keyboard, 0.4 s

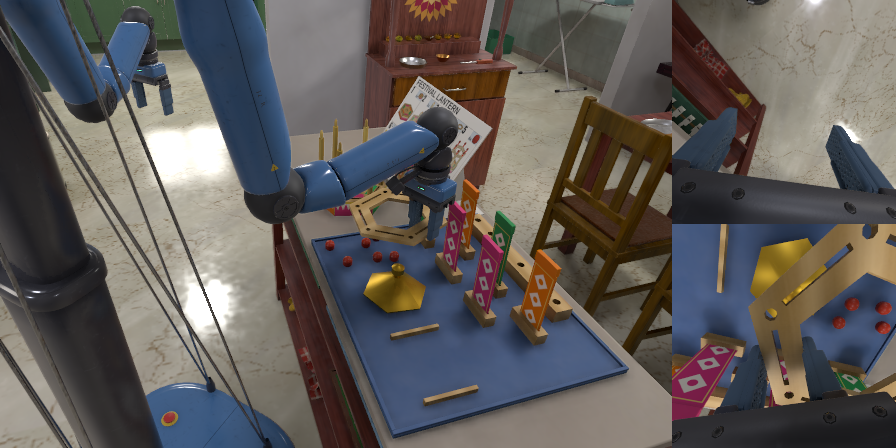R 199 553 780, 4 100 1, -67 1 74, 38. L -501 490 1260, 0 100 0, -87 0 49, 94. Base. Camera 1535, 2 57 82, 100 -3 0

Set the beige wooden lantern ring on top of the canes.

R> a33 r33 w86 i1 e8 l1 x12
